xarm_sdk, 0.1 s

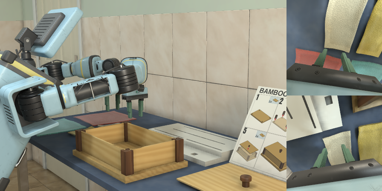R 598 -97 96, 0 0 -100, -100 1 0, 46. L 598 106 96, -1 -1 -100, -100 0 1, 46. Base. Camera -416 -1653 503, 55 81 -17, 82 -57 -2
right.set_servo_cartesian([598.1, -97.0, 96.2, -179.9, -0.1, -90.4])
right.set_gripper_position(353)
left.set_servo_cartesian([598.2, 105.6, 96.2, 179.6, -0.3, -90.0])
left.set_gripper_position(352)
base.move(0.0, 0.0, 0.0)

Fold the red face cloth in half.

right.set_servo_cartesian([629.2, -94.5, 103.2, -179.9, -0.1, -90.9])
right.set_gripper_position(376)
left.set_servo_cartesian([631.3, 108.0, 104.2, 180.0, -0.3, -90.5])
left.set_gripper_position(375)
base.move(-0.1, -0.2, 0.0)
